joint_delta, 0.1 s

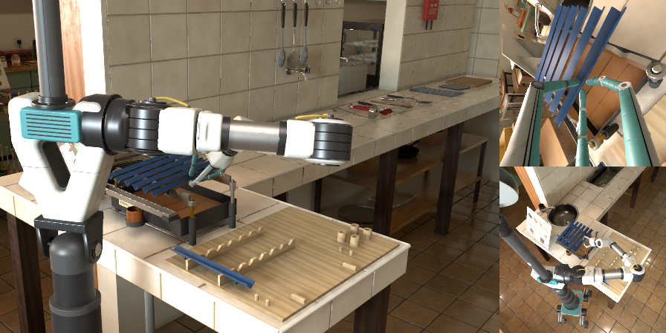R joints 79 85 -96 123 -76 31 -36, 468 -164 166, 43 62 -65, -31 -58 -76, 17, tips 0 -15 199, 13 7 199, -13 7 199. Torso joints 467. Base. Camera -1114 -669 743, 93 20 -31, 21 -98 2

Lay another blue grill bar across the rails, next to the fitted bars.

R513523526499578559416499t500500500i500500500m500499500 B500500500
